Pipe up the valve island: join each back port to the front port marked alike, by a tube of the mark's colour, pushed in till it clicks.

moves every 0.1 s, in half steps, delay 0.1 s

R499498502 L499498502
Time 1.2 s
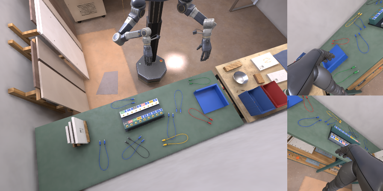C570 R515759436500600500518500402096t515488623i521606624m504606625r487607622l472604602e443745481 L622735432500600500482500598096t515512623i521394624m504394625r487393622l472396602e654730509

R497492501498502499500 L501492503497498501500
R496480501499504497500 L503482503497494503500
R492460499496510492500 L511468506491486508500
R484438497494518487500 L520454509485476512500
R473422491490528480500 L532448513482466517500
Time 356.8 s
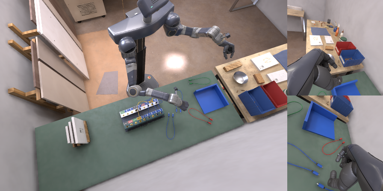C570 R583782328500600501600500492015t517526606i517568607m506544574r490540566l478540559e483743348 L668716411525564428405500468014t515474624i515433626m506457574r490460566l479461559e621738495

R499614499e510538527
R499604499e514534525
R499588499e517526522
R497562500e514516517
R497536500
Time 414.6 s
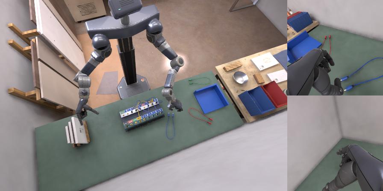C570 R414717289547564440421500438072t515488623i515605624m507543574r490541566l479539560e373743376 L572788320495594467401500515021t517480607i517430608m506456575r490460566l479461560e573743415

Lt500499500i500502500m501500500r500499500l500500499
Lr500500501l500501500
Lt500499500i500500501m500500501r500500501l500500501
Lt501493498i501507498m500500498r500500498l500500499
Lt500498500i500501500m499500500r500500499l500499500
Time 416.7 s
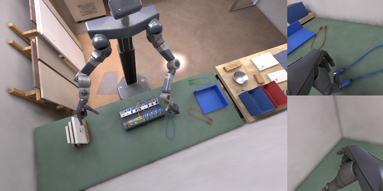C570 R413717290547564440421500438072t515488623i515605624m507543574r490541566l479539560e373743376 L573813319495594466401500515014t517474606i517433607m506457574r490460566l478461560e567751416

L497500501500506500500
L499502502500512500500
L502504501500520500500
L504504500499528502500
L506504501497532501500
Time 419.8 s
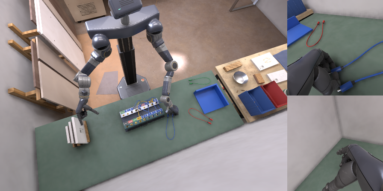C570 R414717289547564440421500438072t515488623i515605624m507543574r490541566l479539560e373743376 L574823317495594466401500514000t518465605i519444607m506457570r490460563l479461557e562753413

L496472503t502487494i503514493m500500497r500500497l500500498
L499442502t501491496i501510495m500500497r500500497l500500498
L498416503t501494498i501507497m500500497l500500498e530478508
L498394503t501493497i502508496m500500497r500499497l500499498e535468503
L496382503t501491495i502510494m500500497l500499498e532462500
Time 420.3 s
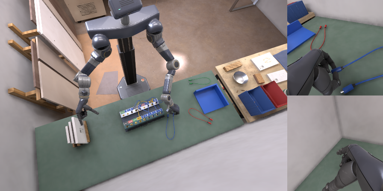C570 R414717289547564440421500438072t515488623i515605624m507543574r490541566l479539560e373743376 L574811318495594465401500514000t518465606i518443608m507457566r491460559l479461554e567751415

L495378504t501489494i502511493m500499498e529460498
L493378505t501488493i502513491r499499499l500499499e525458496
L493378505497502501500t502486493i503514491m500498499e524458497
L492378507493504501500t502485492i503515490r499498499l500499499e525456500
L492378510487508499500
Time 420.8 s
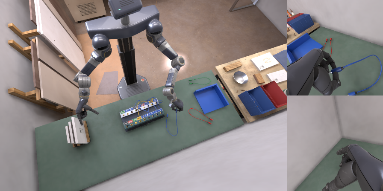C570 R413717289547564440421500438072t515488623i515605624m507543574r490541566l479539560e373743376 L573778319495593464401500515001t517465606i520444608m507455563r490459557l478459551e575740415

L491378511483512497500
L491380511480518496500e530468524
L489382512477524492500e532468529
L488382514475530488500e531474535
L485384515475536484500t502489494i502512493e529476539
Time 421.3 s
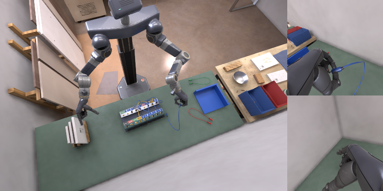C570 R414717289547564440421500438072t515488623i515605624m507543574r490541566l479539560e373743376 L572744321492586450404507528001t517465606i519444608m507454562r490457556l478458551e582730420

L486388517475538479500t502491495i501510494e527480542
L485394519474540476500t502492496i502508495e525484546
L483402518476542473500t501491496i502509495e525488550
L482408520475542470500t501489495i502511494e522488551
L482416520475540470500t502488493i502513492e518490549
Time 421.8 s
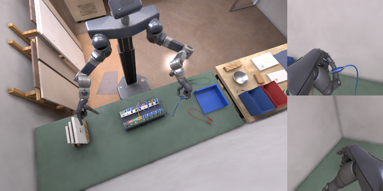C570 R414717290547564440421500438072t515488623i515605624m507543574r490541566l479539560e373743376 L568713325487575435425535556001t518465606i519444608m507454562r490457556l478458551e590724431

L481420522476538469500t502486492i503514491e517492548
L478426522477538467500t502484491i503515490e512490541
L478432522478538465500e512488544
L477438524477536462500e511484543
L476442526477534464500e509480542
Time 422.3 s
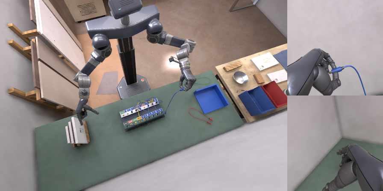C570 R414717289547564440421500438072t515488623i515605624m507543574r490541566l479539560e373743376 L563692330483565426465566566001t518465606i519444608m507454562r490457556l478458551e594720443

L476450526480530466500e507482536
L478460522484526471500
L482472515488520480500t503486493i502514491
L488484509492512486500t502491495i501510494r500499499
L493494505t502494497i501507496
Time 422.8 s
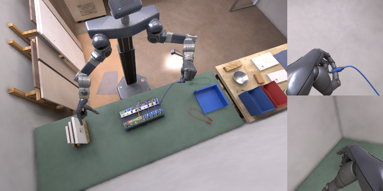C570 R413717290547564440421500438072t515488623i515605624m507543574r490541566l479539560e373743376 L558678336480557420504582557001t517465606i519444608m507454562r490457556l478458551e596715450

Li501507496
hold
hold
hold
L495500502
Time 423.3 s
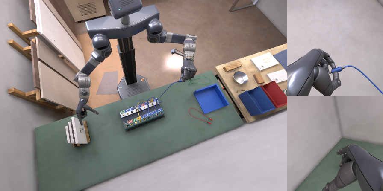C570 R414717290547564440421500438072t515488623i515605624m507543574r490541566l479539560e373743376 L558678336480556420506583556001t518465606i518443608m507454562r490457555l478458551e596715450

L493502501
hold
hold
hold
hold
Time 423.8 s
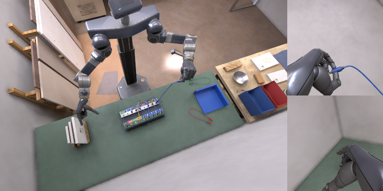C570 R414717289547564440421500438072t515488623i515605624m507543574r490541566l479539560e373743376 L558678336480556420506582556001t518465606i518443608m507454562r490457555l478458551e596715450

hold
hold
hold
hold
hold
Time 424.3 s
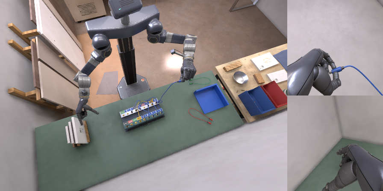C570 R414717289547564440421500438072t515488623i515605624m507543574r490541566l479539560e373743376 L558678336480556420506583556001t518465606i518443608m507454562r490457555l478458551e596715450

hold
hold
hold
hold
hold
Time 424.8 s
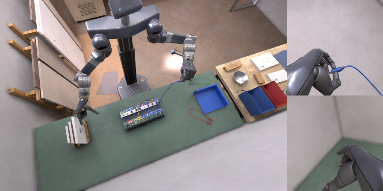C570 R414717289547564440421500438072t515488623i515605624m507543574r490541566l479539560e373743376 L558678336480556420506583556001t518465606i518443608m507454562r490457555l478458551e596715450

hold
hold
hold
hold
hold
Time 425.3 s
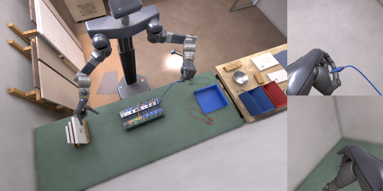C570 R414717289547564440421500438072t515488623i515605624m507543574r490541566l479539560e373743376 L558678336480556420506583556001t518465606i518443608m507454562r490457555l478458551e596715450

hold
hold
hold
hold
hold
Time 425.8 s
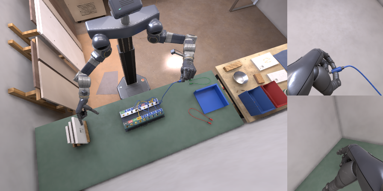C570 R414717289547564440421500438072t515488623i515605624m507543574r490541566l479539560e373743376 L558678336480556420506583556001t518465606i518443608m507454562r490457555l478458551e596715450

hold
hold
hold
hold
hold
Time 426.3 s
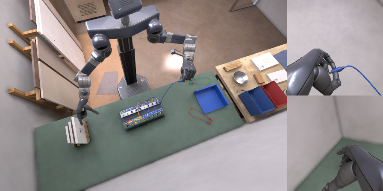C570 R414717289547564440421500438072t515488623i515605624m507543574r490541566l479539560e373743376 L558678336480556420506583556001t518465606i518443608m507454562r490457555l478458551e596715450

hold
hold
hold
hold
hold
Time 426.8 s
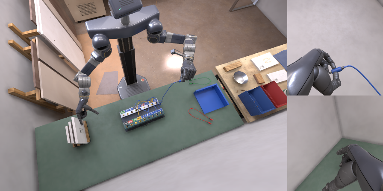C570 R414717289547564440421500438072t515488623i515605624m507543574r490541566l479539560e373743376 L558678336480556420506583556001t518465606i518443608m507454562r490457555l478458551e596715450

hold
hold
R508502507501498503500t500507501i500493501 Lt500494497i502508495
R525504512503494504500t500512501i500488501
R552506522505488507500t500514501i500488501
R574510532507482513500t499513500i500492499e513482473
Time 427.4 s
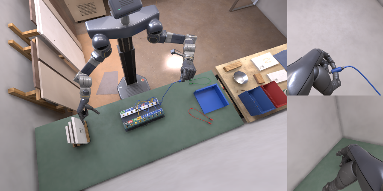C570 R418718291547566442423499436058t516496624i515595626m507543574r490541566l479539560e375743374 L558678336480556420506583556001t518465606i519443608m507454562r490457555l478458551e596715450

R593514538509478517500t499513500i500491499e520476463 L496500503
R605518542511476517500t500513500i500489500e530472455
R610520545511474517500t500513500i500487500e539472451
R610522545510474519500t500511500i500487500e547472448
R608526544510474519500t500509500i500488500e559472448
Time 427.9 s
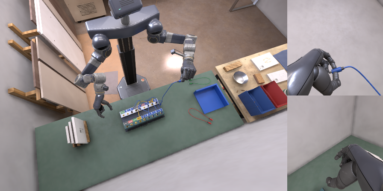C570 R443722302547577457438495422033t515514624i515581625m507543574r490541566l479539560e380737365 L558678336480556420506583556001t517465606i519443608m507454562r490457555l478458551e596716450

R608528544511474517500t500508500i500495500e567472450
R608530544513474518500t500503500i500495500e573474451
R608534544511474517500t500503500i500496500e579476457
R606538543511474517500i500497500e582482463
R605540542511474517500t501512497i501488497m500500498r500500498l500500498e590484470
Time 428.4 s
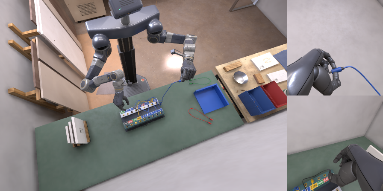C570 R474731314540589477460494409017t515524624i515569625m507543574r490541566l479539560e398730353 L558678336480556420506582556001t517465606i519443608m507454562r490457555l478458551e596715450

R604546544511474517500t500504499i500495499m499500500r500500499l500499500e591488477
R602550543509474517500t501513497i502487497m500500498r500500498l500500498e593492485
R598556541508478514500t499495502i499506502m500500501r500500501l500500501e591498493
R595564539508484511500t500495502e587506500
R587572537503490506500e580516508
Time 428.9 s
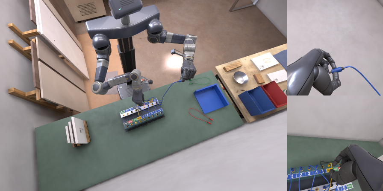C570 R503745327527596494483498401002t516534623i516558624m507543573r490541565l479539558e421728348 L558678336480556420506582556001t517465606i519443608m507454562r490457555l478458551e596715450

R579580535501494503500e575522514
R569590532t500499500
R556596527
R541594521
R526586515e528530520 Lt502494498
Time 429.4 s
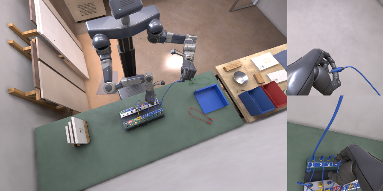C570 R526771336524597497489500401013t515527625i515567626m507543574r490541566l479539559e440738353 L558678336480556420506583556001t517465606i519443608m507454562r490457555l478458551e596715450

R511562509500500500500
R503538504
R499518502
hold
hold
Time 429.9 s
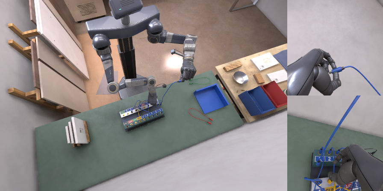C570 R530784337524597497489500401013t515527625i515567626m507543574r490541566l479539559e442742355 L558678336480556420506582556001t518466606i520444608m507454562r490457555l478458551e596715450

hold
hold
R497498501
R497496501
hold
hold
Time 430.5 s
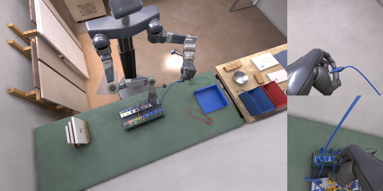C570 R530783337524597497489500401013t515527625i515567626m507543574r490541566l479539559e442742355 L558678336480556420506583556001t518466606i520444608m507454562r490457555l478458551e596715450

hold
R506500501498500499500
R519502499495500502500
R529502498492500502500
R535502499492500502500
R532502500495500502500
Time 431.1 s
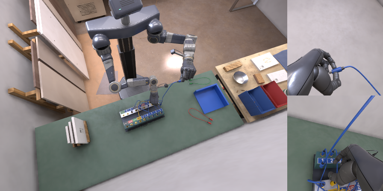C570 R534784337523597494489496401013t515527625i515567626m507543574r490541566l479539559e446741356 L558678336480556420506582556001t518466606i520444608m507454562r490457555l478458551e596715450

R523500499
R514500499498500499500
R507500499
R503498502
Re511490501
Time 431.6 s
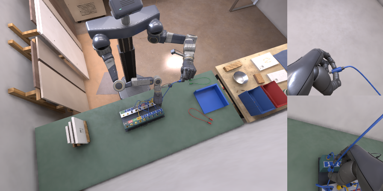C570 R541784336522597491489493401013t515527625i515567626m507543574r490541566l479539559e453739358 L558678336480556420506583556001t518466606i520444608m507454562r490457555l478458551e596715450

R497500501
hold
hold
hold
hold
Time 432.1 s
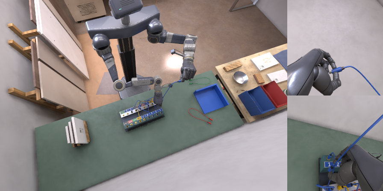C570 R541784336522597491489493401013t515527625i515567626m507543574r490541566l479539559e453738358 L558678336480556420506583556001t518466606i520444608m507454562r490457555l478458551e596715450

Rt500505500i501494500
R499498502t500506500
Rt500506500i501493500
R499498502t500505500i501493500
Rt500505500i500494500
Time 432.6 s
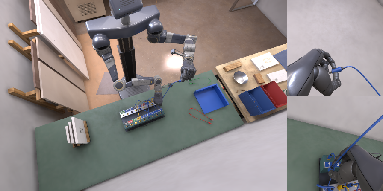C570 R541784336522597491489493401005t515532625i516561626m507543574r490541566l479539559e454738358 L558678336480556420506583556001t518466606i520444608m507454562r490457555l478458551e596715450

Rt500505500
Rt500504499i500495499
Rt501508497i502490497m500500498r500500498l500500498
Ri501491497m500500497r500500497l501500497
Rt500505498i501494498m500500497
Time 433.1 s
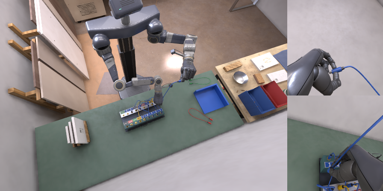C570 R542784336522597491489493401000t515537624i516555626m507543574r490541566l479539559e454738358 L558678336480556420506583556001t518466606i520444608m507454562r490457555l478458551e596715450

Rt500505499m500500497r500500497l501501497
Rt500506499i501493498m500500497r500500497
Rt500508498i501492497m500500497l500500498
Ri501493498m500500497r500500497l500500498
Rt500506498i501494498
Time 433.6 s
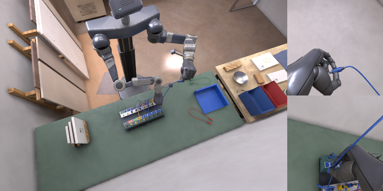C570 R542784336522597491489493401000t515537624i516554626m507544568r490540561l479540555e454738358 L558678336480556420506583556001t518466606i520444608m507454562r490457555l478458551e596715450

Rt500502499i500498499m499500500r499500500l500501500
Rt500495500i499507500m500501503r500500502l501499502
Rt500490500i499512500m500500505r500500506l500499506
Rt500490500i499513500m500500503l500499505
Rt500493500m500500502
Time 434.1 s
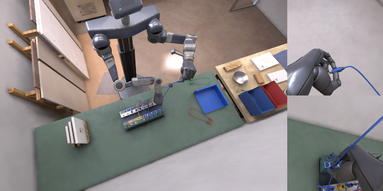C570 R542784336522597491489493401004t515533624i516559626m506544570r490540562l479539556e454738358 L558678336480556420506583556001t518466606i520444608m507454562r490457555l478458551e596715450

Ri499503500m500500502
Rr500500501
Rm500500502
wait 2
R490500501
R480500503
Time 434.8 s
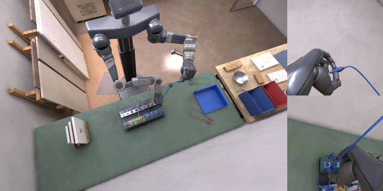C570 R542784336522597491489493401015t515526624i515567626m507544574r490540566l479539559e454738358 L558678336480556420506583556001t518466606i520444608m507454562r490457555l478458551e596715450

R469500503
R460500505
R465500506
R475500504 Lt502493497i500507496
R485500503
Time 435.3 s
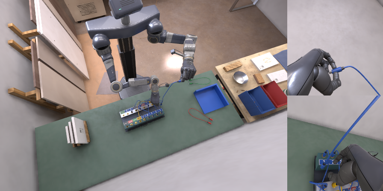C570 R534784337522597491489493401015t515526624i515567626m507544574r490540566l479539559e447741356 L558678336480556420506583556001t518466606i520444608m507454562r490457555l478458551e596715450

hold
hold
hold
hold
hold
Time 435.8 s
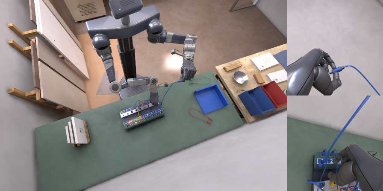C570 R533784337522597491489493401015t515526624i515567626m507544574r490540566l479539559e446741356 L558678336480556420506583556001t519466606i519444608m507454562r490457555l478458551e596715450

hold
R504498500
R514498499
R523498499
R526496498
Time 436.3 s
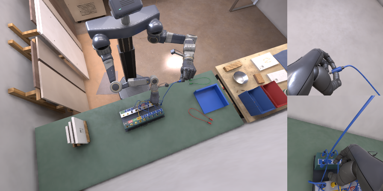C570 R535784337522597491489493401015t515526624i515567626m507544574r490540566l479539559e447741357 L558678336480556420506583556001t519466606i519444608m507454562r490457555l478458551e596715450

R522496498e531484506
R517498498
R512500500
R507500499
hold
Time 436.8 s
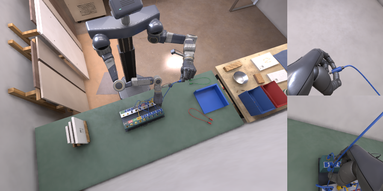C570 R541783336522597491489493401015t515526624i515567626m507544574r490540566l479539559e454738358 L558678336480556420506583556001t519466606i519444608m507454562r490457555l478458551e596715450

hold
hold
hold
hold
R500500500t500505500i501494500
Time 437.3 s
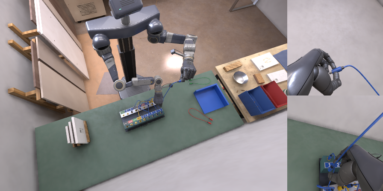C570 R542783336522597491489493401015t515526624i515567626m507544574r490540566l479539559e454738358 L558678336480556420506583556001t519466606i519444608m507454562r490457555l478458551e596715450

hold
R498498499t500505500i501494500
R497498501t500504500i500494500
Rt500504500i500494500
Rt500504500
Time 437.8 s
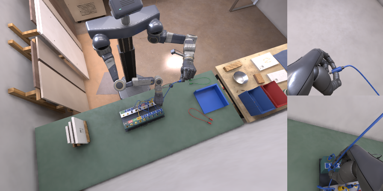C570 R542783336522597491489493401005t515532624i516559626m507544574r490540566l479539559e454738358 L558678336480556420506583556001t519466606i519444608m507454562r490457555l478458551e596715450

Rt500504500
Rt500504500
Rt500503499i501496499
Rt501507498i502490497m500500498r500500498l500500498
Rt501508497i502489496m500500497r500500497l501500497
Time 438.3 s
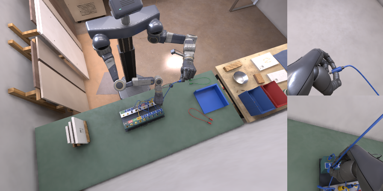C570 R542783336522597491489493401000t515536624i516556626m507544574r490540566l479539559e454738358 L558678336480556420506583556001t519466606i519444608m507454562r490457555l478458551e596715450

Rt501506498i501493498m500500497
Ri501493498m500500497r500500497l501501497
Rm500500497r500500497
Rm500500497l500500498
Rr500500498l500500498
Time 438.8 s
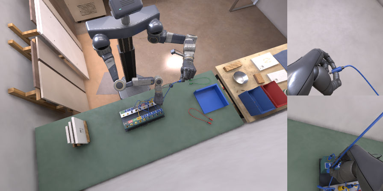C570 R542783336522597491489493401000t515536624i517553626m507544569r490540562l479540555e454738358 L558678336480556420506583556001t519466606i519444608m507454562r490457555l478458551e596715450

Rt500502499i500498499m500499500r499500500l501500500 Lt500493497
Rt500495500i499507500m500500504r500500502l500500503
Rt500491500i499513500m500500506
Rt500491501i499514500r500500502
Ri499509500r500500502l500500502
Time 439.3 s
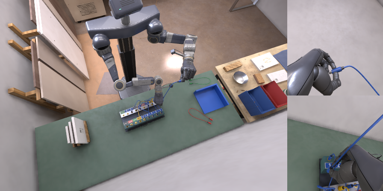C570 R542783336522597491489493401004t515532624i516558625m507544571r490540562l479540556e454738358 L558678336480556420506583556001t518466606i518444608m507454562r490457555l478458551e596715450

Rm500500501r500500502
Rt500499500r500500502l500500502
Rr500500502
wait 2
R490500501
R480500503
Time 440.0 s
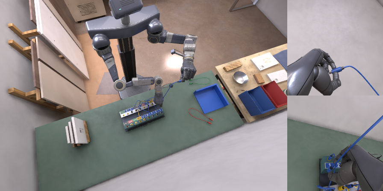C570 R542783336522597491489493401014t515526625i515567625m507544574r490540566l478540559e454738358 L558678336480556420506583556001t518466606i518444608m507454562r490457555l478458551e596715450

R468500505
R460498505
R465500506
R475500504
R485500503
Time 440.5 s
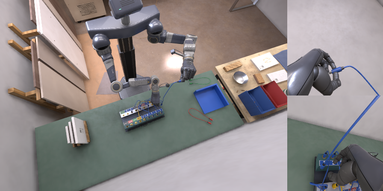C570 R535783337522597491489493401014t515526625i515567625m507544574r490540566l478540559e447740357 L558678336480556420506583556001t518466606i518444608m507454562r490457555l478458551e596715450

hold
hold
hold
R506500501
R514500499
